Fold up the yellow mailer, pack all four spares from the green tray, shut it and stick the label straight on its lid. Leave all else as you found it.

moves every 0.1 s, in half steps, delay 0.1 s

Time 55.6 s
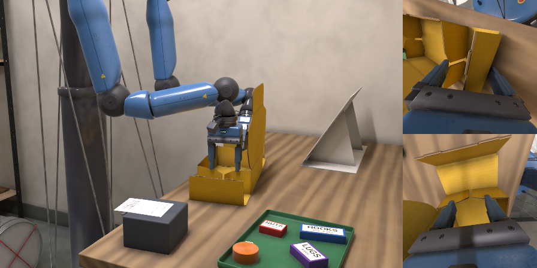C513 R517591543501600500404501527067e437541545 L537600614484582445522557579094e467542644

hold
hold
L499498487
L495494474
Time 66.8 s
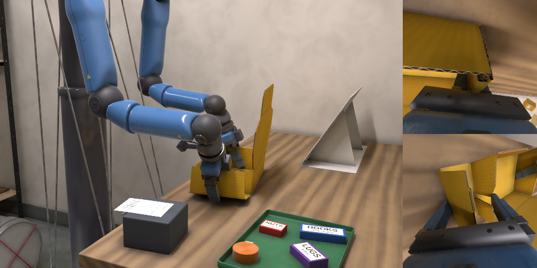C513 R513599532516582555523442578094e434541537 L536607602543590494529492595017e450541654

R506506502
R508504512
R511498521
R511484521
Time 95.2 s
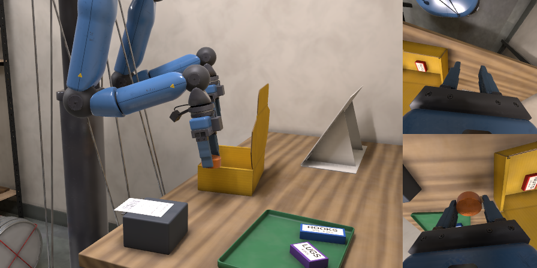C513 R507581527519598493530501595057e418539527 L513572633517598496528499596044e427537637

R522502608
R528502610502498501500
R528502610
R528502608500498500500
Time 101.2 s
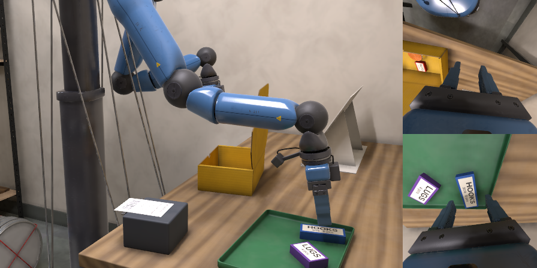C513 R571600471520598495525500597069e488527508 L513572633517598496528499596044e427537637

R500550500
R499528502
hold
hold
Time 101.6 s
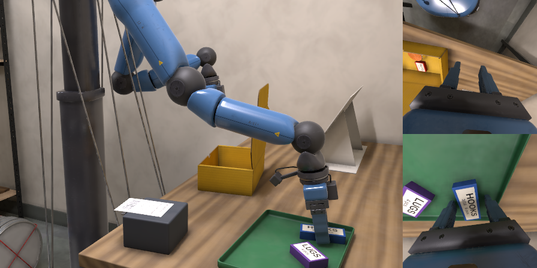C513 R571607471521598495525500597066e490526507 L513572633517598496528499596044e427537637

R500498500500500500497
hold
R500500500500500500497
hold
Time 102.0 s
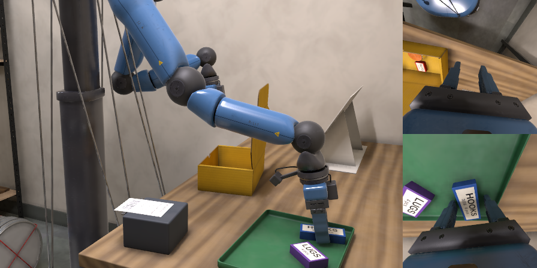C513 R571607471521598495525500597060e490526507 L513572633517598496528499596044e427537637

R500498500500500500497
hold
R498500499500500500497
hold
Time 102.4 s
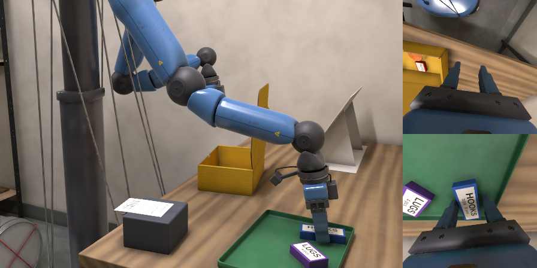C513 R571607471521598495525500597054e490526507 L513572633517598496528499596044e427537637

R500500500500500500497
hold
R500498500500500500497
hold
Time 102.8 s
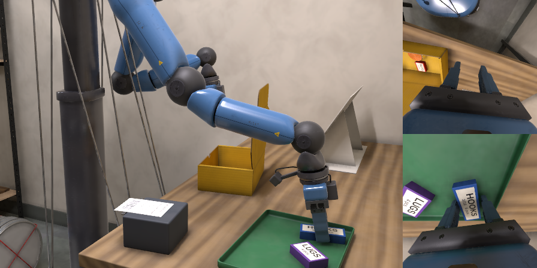C513 R571607471521598495525500597048e490526507 L513572633517598496528499596044e427537637

R500500500500500500497
hold
R500500500500500500497
hold
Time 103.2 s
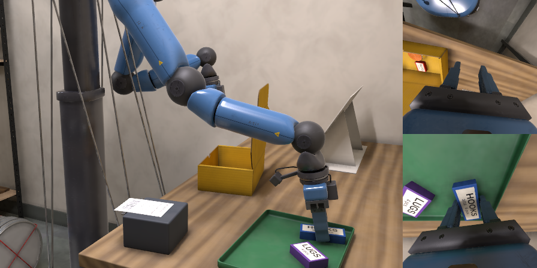C513 R571607471520598495525500597042e490526507 L513572633517598496528499596044e427537637

R500498500500500500497
hold
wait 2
R500452500
R500406500
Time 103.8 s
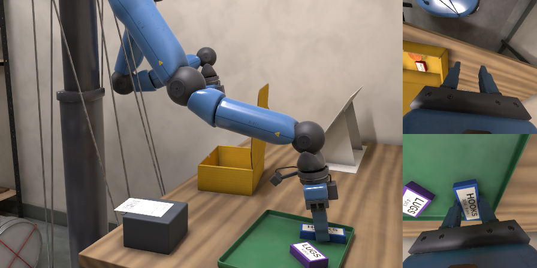C513 R571603471520598495525500597041e489527508 L513572633517598496528499596044e427537637

R494394504
R487402510
R472426523
R453452537
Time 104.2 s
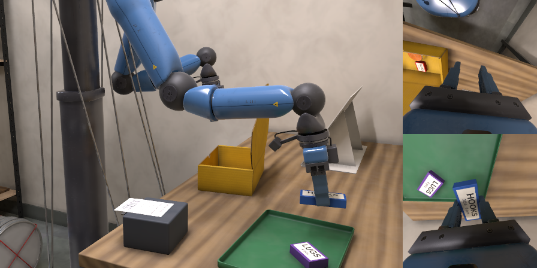C513 R568583474521598495525500597041e483531511 L513572633517598496528499596044e427537637

R432476553
R419492565
R412500571
R412500571499502502500
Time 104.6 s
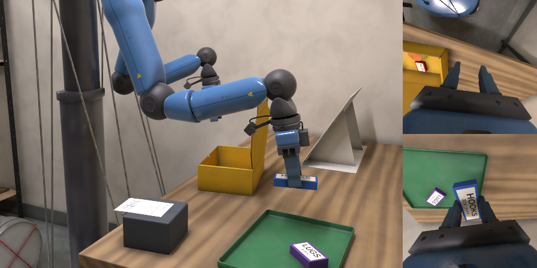C513 R551580487521598495525500597041e466539520 L513572633517598496528499596044e427537637

R415500570
R415502570
R413502569502500501500
R413502569
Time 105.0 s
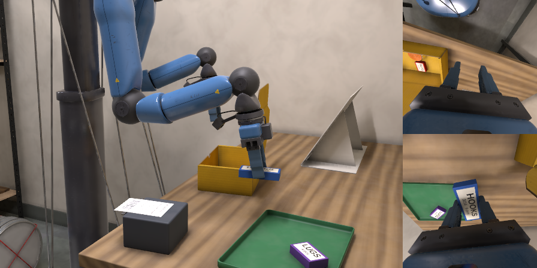C513 R532580502520598494526501597041e446542528 L513572633517598496528499596044e427537637

R413502569
R416502570
R428500573
R447500576
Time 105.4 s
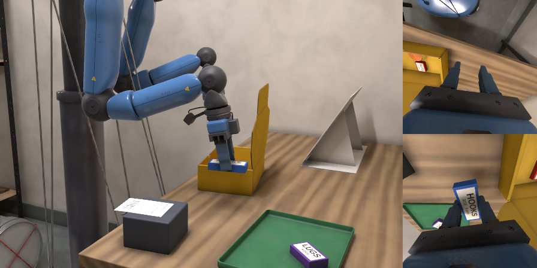C513 R516580516520598494526500597041e430542532 L513572633517598496528499596044e427537637

R468502580502502501500
R487502587
R510502594
R528502599
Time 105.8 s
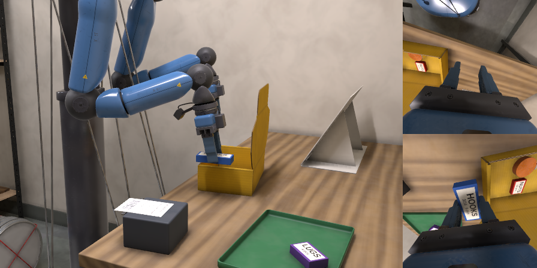C513 R510581534520598494527500596041e420540528 L513572633517598496528499596044e427537637

R537500603
R541500604
R542500605
R543500603
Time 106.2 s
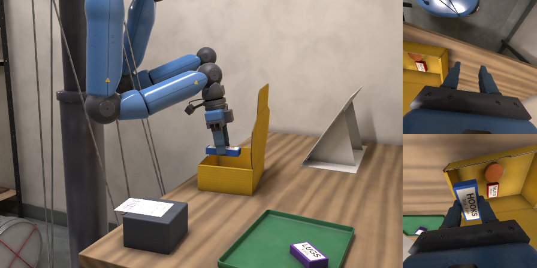C513 R519581559520598494527500596041e438542527 L513572633517598496528499596044e427537637

R541500602
R541500602
R539502602
R536510594
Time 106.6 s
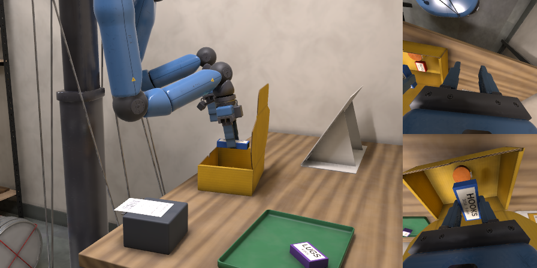C513 R528582581520598494527500596041e454541538 L513572633517598496528499596044e427537637

R525542562
R512576529
R503594508
R500592500
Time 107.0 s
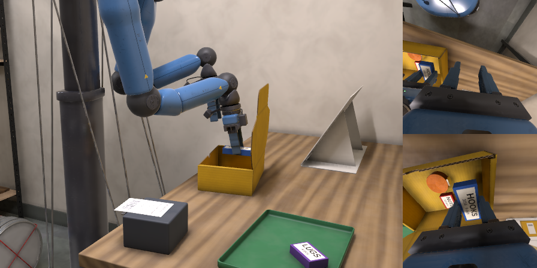C513 R531594590520598494527501596041e458540543 L513572633517598496528500596044e427537637

R501572498
R501546498
R501520498
R500506500
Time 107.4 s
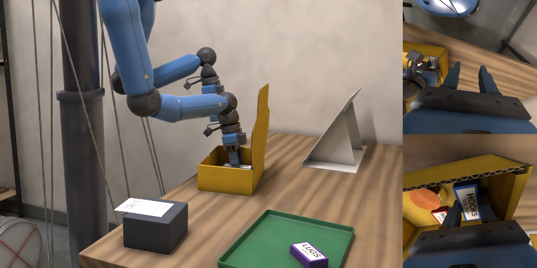C513 R531608590520598494527500596041e459540543 L513572633517598496528499596044e427537637

R500500500
hold
R500500500500500500509
hold
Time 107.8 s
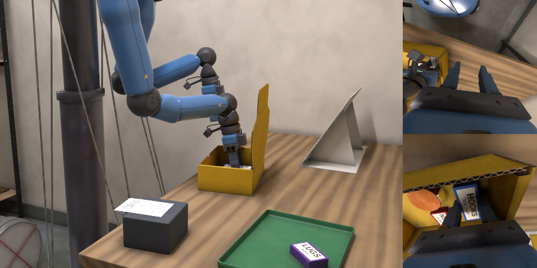C513 R531608590520598495527500596041e459540543 L513572633517598496528499596044e427537637

hold
hold
R500492500
R500454500
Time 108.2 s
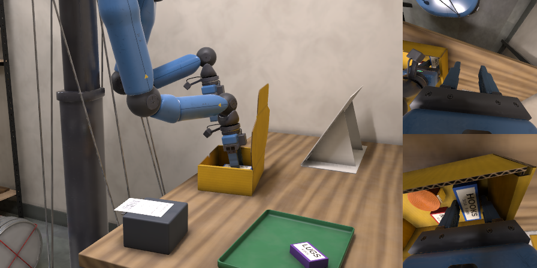C513 R532607590520598495527500596050e459540543 L513572633517598496528499596044e427537637

R500412500
R499394497
R497400492500502500525
R488426470500504500500
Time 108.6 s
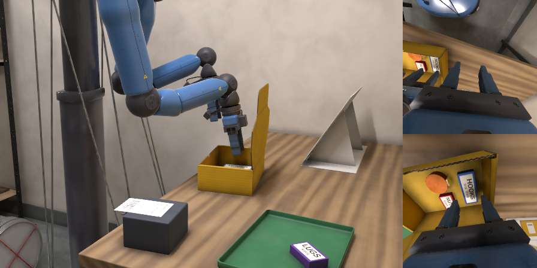C513 R531589590520598495527499596050e458540542 L513572633517598496528499596044e427537637

R478456442497508501500
R468480418497510501500
R461494403500512500500
R459500398500514500500
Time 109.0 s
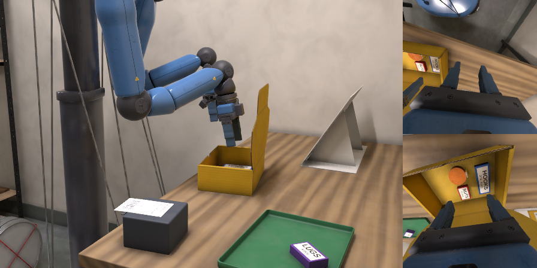C513 R525580573520598493534500594075e449542534 L513572633517598496528500596044e427537637

R461500398500514500500
R462500399498512499500
R462502401498512499500
R460502400499514502500
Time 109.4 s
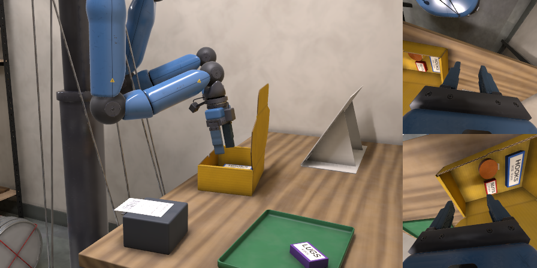C513 R516580550519598492543499590075e433542526 L513572633517598496528500596044e427537637

R462500399499514502500
R472500401498514499500
R482502403498514499500
R498502402498516499500
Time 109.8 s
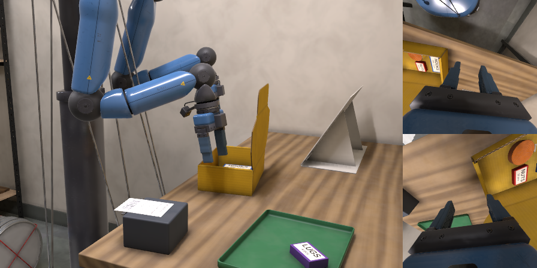C513 R509581528518598490553499585075e421540528 L513572633517598496528499596044e427537637

R517500403498518499500
R535502406497520501500
R549502408497522501500
R557502409498522499500
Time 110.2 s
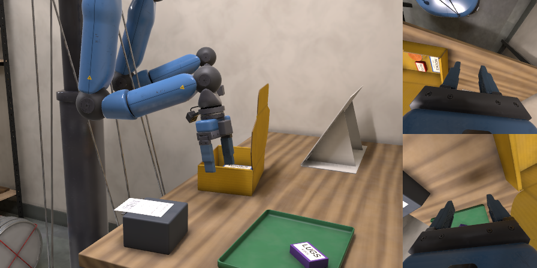C513 R515581508516598487565500576075e430542532 L513572633517598496528499596044e427537637

R560502408498522499500
R562502408500524500500
R561500410500524500500
R564500409498522499500
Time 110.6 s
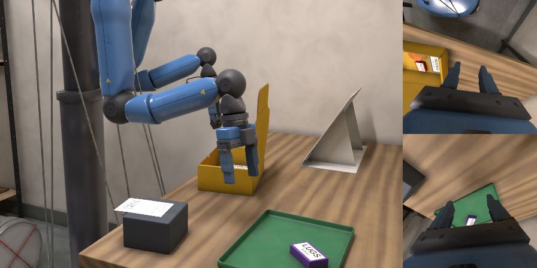C513 R528581488513598485577500564075e449542527 L513572633517598496528499596044e427537637

R564500409498522499500
R561500410498524499500
R561500410498524499500
R561500410498522499500
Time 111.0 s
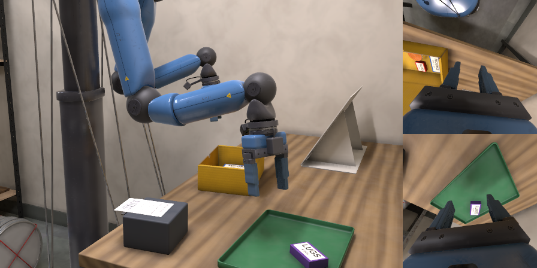C513 R542582468510598482587500549075e467538516 L513572633517598496528499596044e427537637

R560500412500522500500
R560500414500522500500
R553500420498520499500
R534498451498512499500
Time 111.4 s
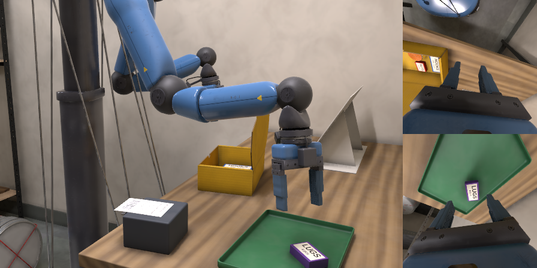C513 R553582451507598481593500536075e480531506 L513572633517598496528499596044e427537637

R514498480
R504498495499502497500
hold
R501500503500500500500
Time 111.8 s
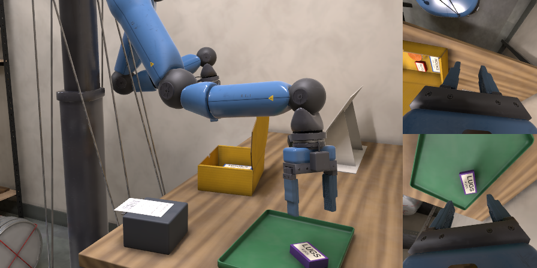C513 R556582446507598480595500532075e485527502 L513572633517598496528499596044e427537637

hold
hold
R500542500500500500497
R499582502
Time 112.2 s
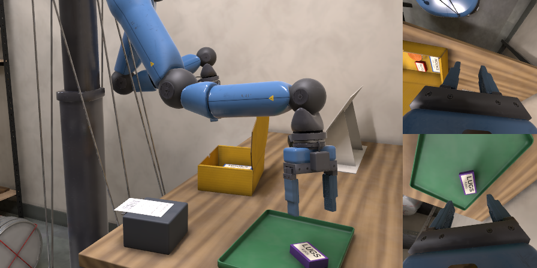C513 R556586446506598480595500532075e486526501 L513572633517598496528499596044e427537637

R499588504500498500500
R499576502500498500497
R500564500
R500550500
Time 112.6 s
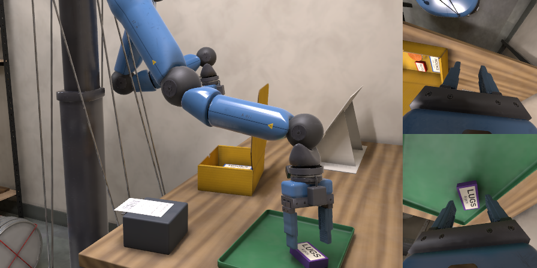C513 R556604446506598481595501532069e488524500 L513572633517598496528499596044e427537637

R497528501
hold
hold
R500498500501500498497
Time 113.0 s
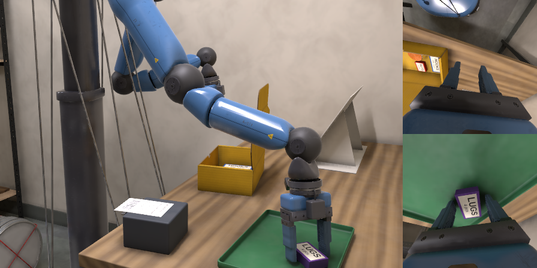C513 R556607447506598480595500532069e489524499 L513572633517598496528499596044e427537637

hold
hold
hold
R500500500499500502497
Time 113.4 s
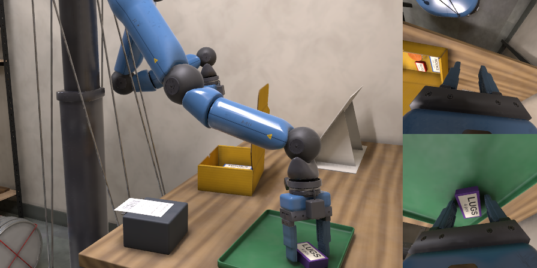C513 R556607447507598481595500532066e489524499 L513572633517598496528499596044e427537637

hold
R500498500500500500497
hold
R500500500500500500497
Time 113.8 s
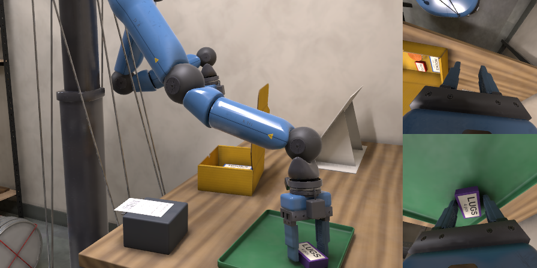C513 R556607447506598481595500532060e489524499 L513572633517598496528499596044e427537637

hold
R500500500500500500497
hold
R500498500500500500497
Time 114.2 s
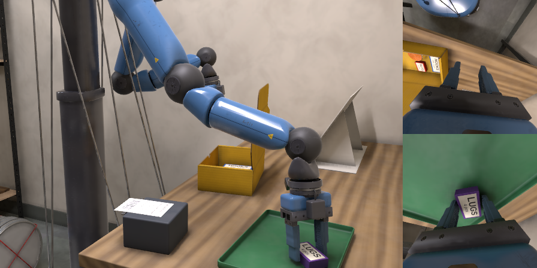C513 R556607447506598481595500532054e489523499 L513572633517598496528499596044e427537637

hold
R499500502500500500497
hold
R500500500500500500497
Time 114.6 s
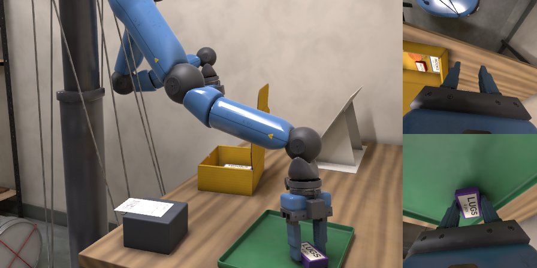C513 R556607447506598481595500532048e489524499 L513572633517598496528499596044e427537637

hold
R500498500498500499497
hold
hold
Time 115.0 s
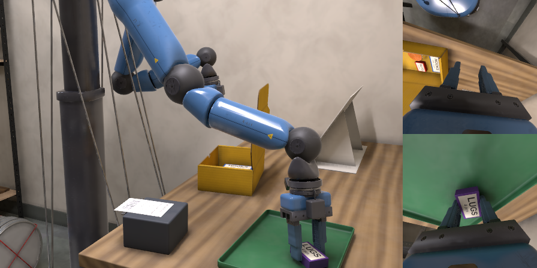C513 R556607447507598480595500532044e489524499 L513572633517598496528499596044e427537637

hold
R501454498
R500408500
R496394505
